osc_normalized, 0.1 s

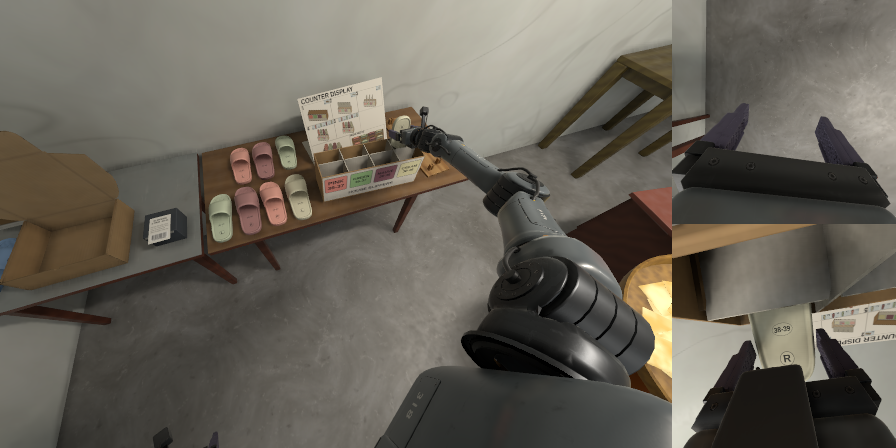R 535 -848 955, 74 -49 -47, 54 84 -1, 88. L 327 328 867, 35 14 -93, -48 -82 -30, 94. Base. Head -49 60. Camera 204 -50 1586, 33 -37 -87, -75 -66 0

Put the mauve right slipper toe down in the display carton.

[-0.047, 0.027, 0.055, 0.000, 0.000, 0.000, -0.86, 0.000, 0.000, 0.000, 0.000, 0.000, 0.000, -1.00, 0.000, 0.000, 0.000, 0.000, 0.000]
